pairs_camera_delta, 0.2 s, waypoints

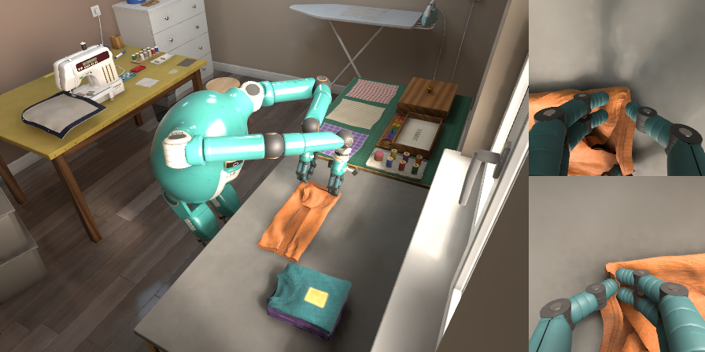R 291 65 1574, -6 88 47, -54 37 -76, 0, tips 0 -7 142, 12 6 145, -12 6 145. L 178 7 1629, -2 86 51, 65 -38 66, 18, tips 0 18 145, 12 -17 146, -12 -17 147. Base. Camera 1066, -5 -78 -62

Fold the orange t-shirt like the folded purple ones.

R: position x=+0 y=+2 z=+2 rotation rx=+0.6 ry=+0.2 rz=-0.3 thumb thumb_x=+0 thumb_y=+14 thumb_z=-7 index index_x=+0 index_y=-12 index_z=-6 middle middle_x=+0 middle_y=-12 middle_z=-5 | L: position x=+1 y=-2 z=+0 rotation rx=+0.8 ry=+0.2 rz=-0.3 grip=+14 thumb thumb_x=+0 thumb_y=+8 thumb_z=+0 index index_x=+0 index_y=-8 index_z=+0 middle middle_x=+0 middle_y=-8 middle_z=+0 | base forward=+0 left=+0 turn_left=+0.0
